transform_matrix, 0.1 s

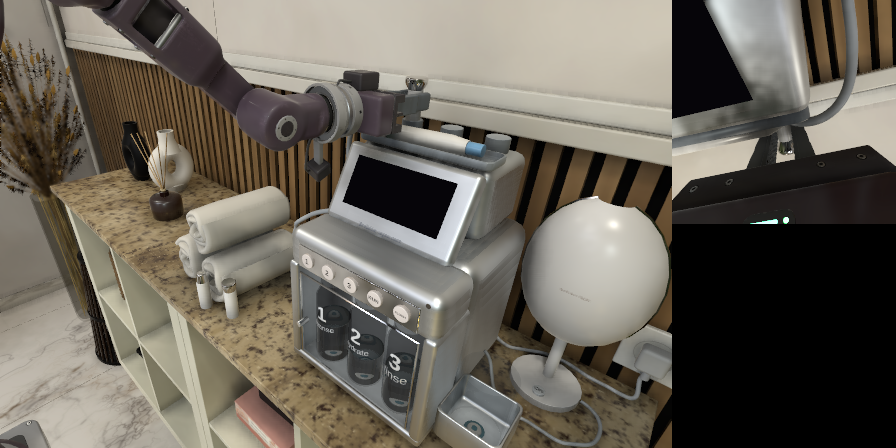R 720 -20 394, 100 -5 -3, 5 100 0, 22. Camera 202 -343 504, 65 59 -47, 68 -73 2
matrix: -0.031 0.052 0.998 0.720 0.005 0.999 -0.052 -0.020 -0.999 0.003 -0.032 0.394; gripper: 0.022

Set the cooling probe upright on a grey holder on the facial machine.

matrix: -0.032 0.052 0.998 0.720 0.005 0.999 -0.052 -0.020 -0.999 0.004 -0.032 0.389; gripper: 0.001
